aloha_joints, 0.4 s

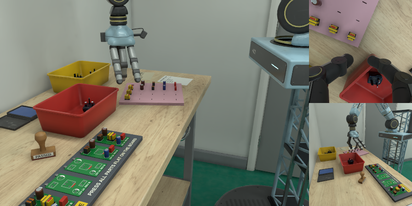R joints 27 35 28 113 -24 38 -93, 655 -42 125, -1 2 -100, -33 94 2, 27, tips 0 -26 176, 30 124 157, 0 24 178, -30 125 157. Torso joints 562. Camera 507 962 431, 2 -92 -39, -100 -2 0
[0.472, 0.606, 0.492, 1.977, -0.415, 0.665, -1.626, 0.18, 0.000, -0.026, 0.176, 0.030, 0.124, 0.157, 0.000, 0.024, 0.178, -0.030, 0.125, 0.157, 0.562]

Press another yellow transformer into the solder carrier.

[0.573, 0.648, 0.407, 1.967, -0.383, 0.617, -1.580, 0.18, 0.000, -0.027, 0.176, 0.030, 0.124, 0.157, 0.000, 0.024, 0.178, -0.030, 0.125, 0.157, 0.562]
